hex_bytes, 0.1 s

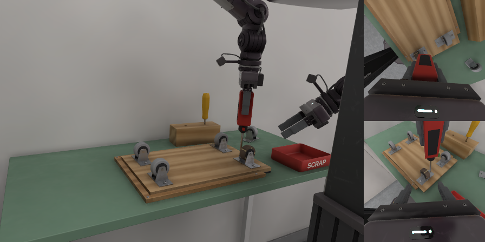R 318 233 837, -75 64 17, 22 0 98, 70. L 205 185 892, -1 100 0, 14 0 99, 42. Base. Camera 371, 1 25 97, 100 -4 0

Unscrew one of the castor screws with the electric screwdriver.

8008008008008008005D1800800800800800800B5F800800800
